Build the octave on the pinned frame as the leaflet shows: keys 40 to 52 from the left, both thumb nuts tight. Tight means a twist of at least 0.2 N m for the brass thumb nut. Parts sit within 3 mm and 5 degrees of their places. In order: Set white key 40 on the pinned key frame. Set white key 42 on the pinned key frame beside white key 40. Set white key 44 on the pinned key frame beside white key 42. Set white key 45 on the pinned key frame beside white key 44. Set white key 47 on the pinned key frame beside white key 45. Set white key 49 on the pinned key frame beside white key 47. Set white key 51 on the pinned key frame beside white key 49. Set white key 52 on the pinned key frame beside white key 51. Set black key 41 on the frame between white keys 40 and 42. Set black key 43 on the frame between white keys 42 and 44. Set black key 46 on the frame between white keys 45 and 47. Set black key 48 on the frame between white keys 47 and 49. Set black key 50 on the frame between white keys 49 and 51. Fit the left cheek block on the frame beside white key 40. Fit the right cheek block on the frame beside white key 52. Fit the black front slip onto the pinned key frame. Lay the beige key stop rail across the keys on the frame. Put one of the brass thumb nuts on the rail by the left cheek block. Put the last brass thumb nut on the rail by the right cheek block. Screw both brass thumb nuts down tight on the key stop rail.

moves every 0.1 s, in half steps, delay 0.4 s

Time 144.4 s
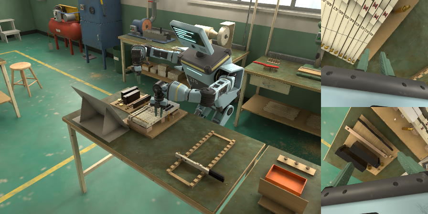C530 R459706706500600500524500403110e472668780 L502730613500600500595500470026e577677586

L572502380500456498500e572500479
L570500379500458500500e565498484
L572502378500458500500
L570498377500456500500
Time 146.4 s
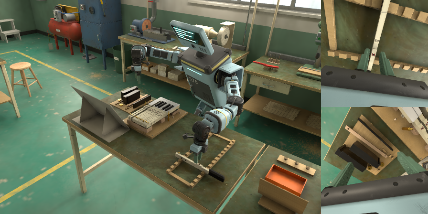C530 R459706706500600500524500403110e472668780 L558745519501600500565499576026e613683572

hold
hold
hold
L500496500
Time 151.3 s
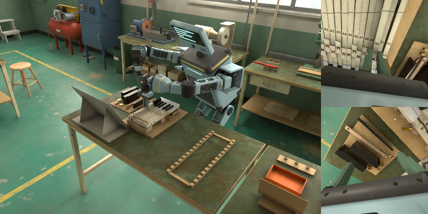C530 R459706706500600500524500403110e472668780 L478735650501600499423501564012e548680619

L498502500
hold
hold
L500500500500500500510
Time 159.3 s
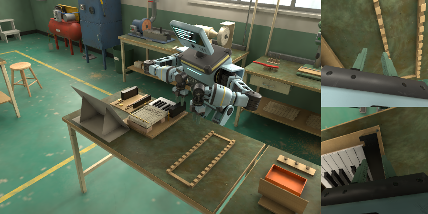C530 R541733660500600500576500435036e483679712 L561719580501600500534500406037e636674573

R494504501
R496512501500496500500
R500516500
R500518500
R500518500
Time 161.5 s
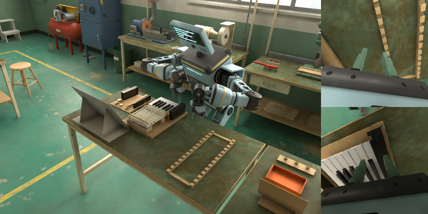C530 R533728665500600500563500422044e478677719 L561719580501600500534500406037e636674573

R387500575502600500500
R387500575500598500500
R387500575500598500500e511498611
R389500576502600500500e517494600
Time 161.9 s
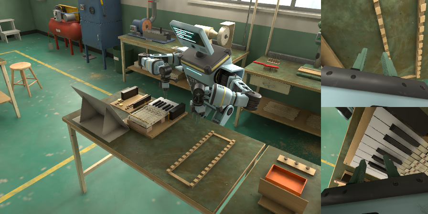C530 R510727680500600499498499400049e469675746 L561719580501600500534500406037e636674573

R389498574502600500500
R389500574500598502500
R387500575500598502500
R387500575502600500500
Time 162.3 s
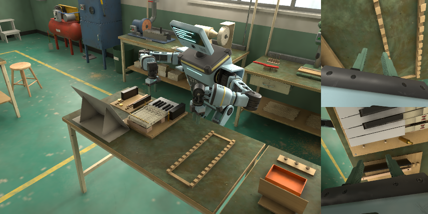C530 R486727696501600500431500428056e470676772 L561719580501600500534500406037e636674573

R389500574502598500500
R398506567502590502500
R412514559500578502500e507498517
R439528539500554502500
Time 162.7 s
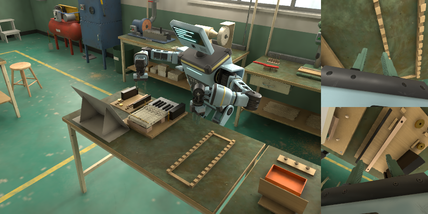C530 R462727712500600500400500494056e474676789 L561719580501600500534500406037e636674573

R466532521500528500500
R487522506500510500500
hold
hold
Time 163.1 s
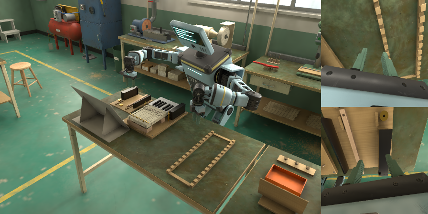C530 R440729727500600500418500558056e477677795 L561719580501600500534500406037e636674573

hold
hold
hold
R500506500500500500492
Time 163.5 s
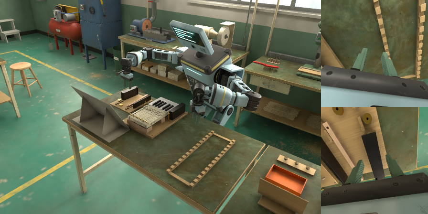C530 R435733730501600500427500568056e477678795 L561719580501600500534500406037e636674572

R502514500
R502520500
R500524500
R500526500
R500526500
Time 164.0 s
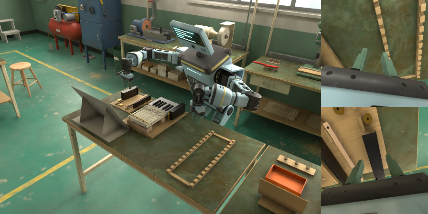C530 R435733730500600500427500568053e477678795 L561719580501600500534500406037e636674572

R500516500
R500506500500500500460
R500500500500500500460
R500500500500500500461
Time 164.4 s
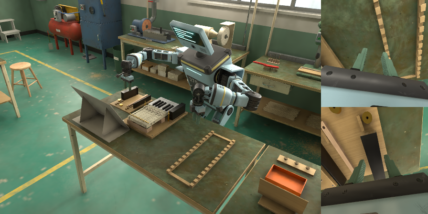C530 R435738730500600500427500568048e477680795 L561719580501600500534500406037e636674572

hold
R500496500
R505484497
R514464488
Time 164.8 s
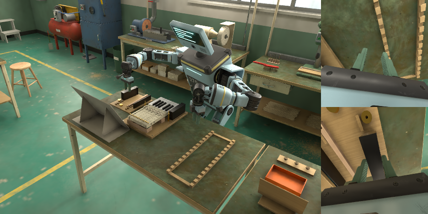C530 R435740730500600500427500568036e477680795 L561719580501600500534500406037e636674572

R539438470
R564420451502498500500
R587436435
R599462422500498500500e485484465
R604486421e483486455
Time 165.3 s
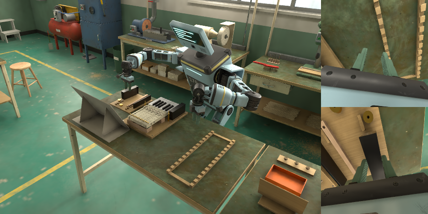C530 R437737729500600500427500568036e477679795 L561719580501600500534500406037e636674572

R604494421500498500500e480492444
R604502419500496498500e479496430
R604506421e480498422
R594520428e484504421
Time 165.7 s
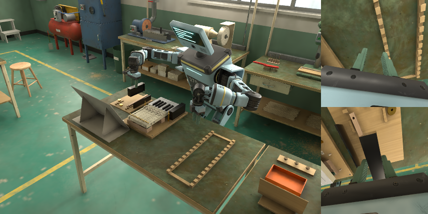C530 R454725716500600501426499567036e474676790 L561719580501600500534500406037e636674572

R580536440500498500500
R553540460
R528532478
R511516492
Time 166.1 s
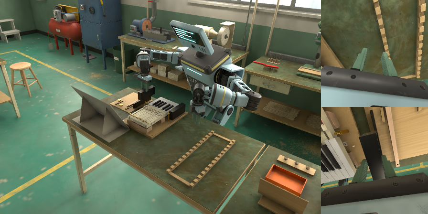C530 R476725699500600500425500566036e470674776 L561719580501600500534500406037e636674573

hold
R500498500
hold
hold
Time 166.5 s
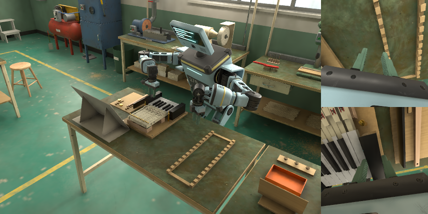C530 R488732690500600500424499565036e469678764 L561719580501600500534500406037e636674573

R500502498500498500500
R503506496500494498500
R502512498
R502516500
R500518500
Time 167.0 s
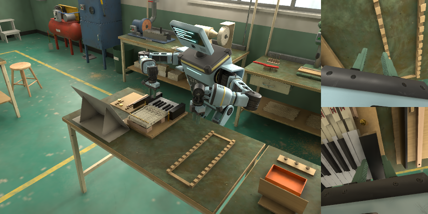C530 R489733689500600500424500565036e469678764 L561719580501600500534500406037e636674573

R498518500
R500512500
hold
hold
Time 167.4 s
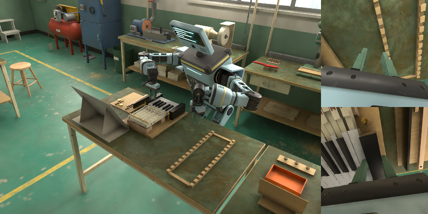C530 R489736689501600500423500563036e469680763 L561719580501600500534500406037e636674573

R498504500500500502510
R498504500500500502508
R500504500500500500500
hold
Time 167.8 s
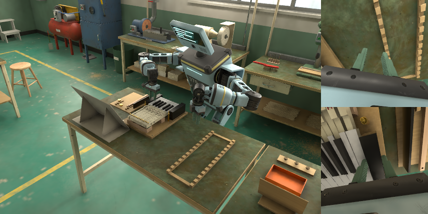C530 R489738689501600500423500563036e469681763 L561719580501600500534500406037e636674573

R500494500
R498470502
R489448504
R459456514
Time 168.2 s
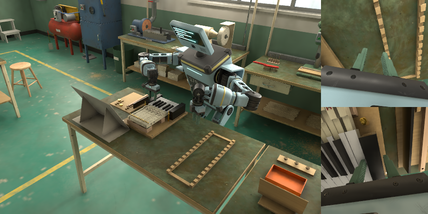C530 R489739689500600500423500563044e469681763 L561719580501600500534500406037e636674573

R426480523500500500485
R400512531e505498543
R394532532
R419540526
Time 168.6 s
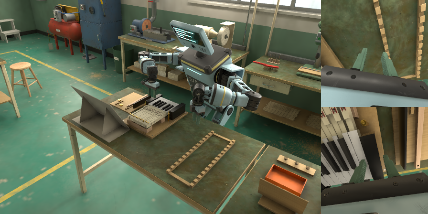C530 R488733689500600500423500563044e469678764 L561719580501600500534500406037e636674573

R455538515
R483522505
hold
R500502500
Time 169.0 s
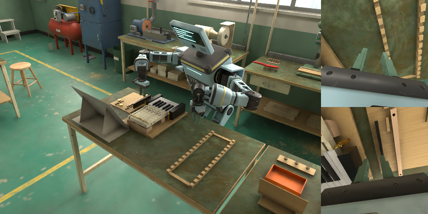C530 R469733695500600500423500563029e470678772 L561719580501600500534500406037e636674573

hold
R500500500
hold
hold
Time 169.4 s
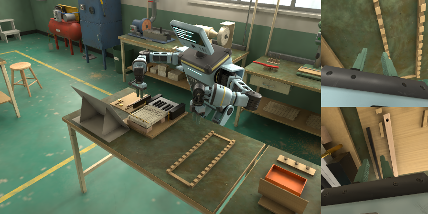C530 R463739697500600500423500563029e470680774 L561719580501600500534500406037e636674573

R500498498
hold
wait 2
R500506500500500500492
R502512500
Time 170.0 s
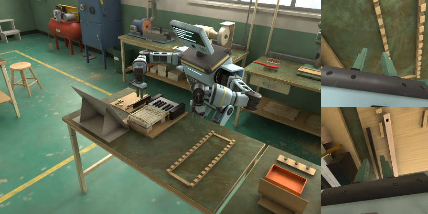C530 R463738697500600500423500563029e470680774 L561719580501600500534500406037e636674573

R502516502
R500516502
R498522500
R500528498
R500526500
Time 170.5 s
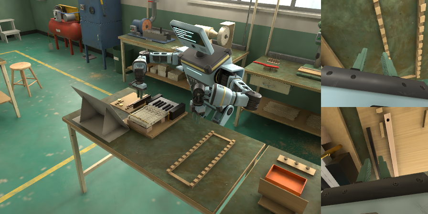C530 R463740697500600500423500563021e470681774 L561719580501600500534500406037e636674573

R500518500
R500508500
R500504500500500500479
hold
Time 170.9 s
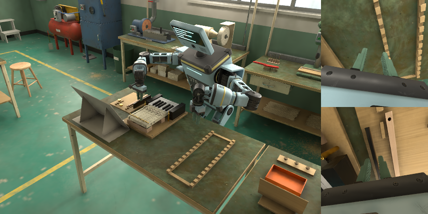C530 R463744697500600500423500563021e470683774 L561719580501600500534500406037e636674573

R500500500
hold
R500498500
R500486500
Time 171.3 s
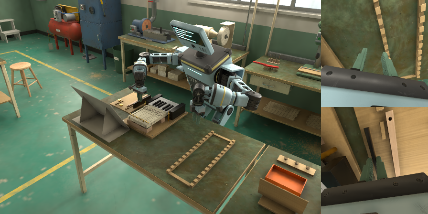C530 R463747697500600500423500563008e470684774 L561719580501600500534500406037e636674573

R502468500
R506440499500496500500
R514414498500490500500
R542398492500472500500e499452496
R571398487502452500500
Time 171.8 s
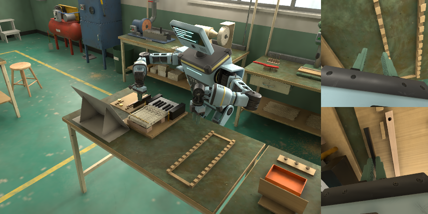C530 R463745697500600500423500563008e470684774 L561719580501600500534500406037e636674573

R600412481502430500500
R619434478502418498500
R627462477500412498500
R629486476500412498500e496488437
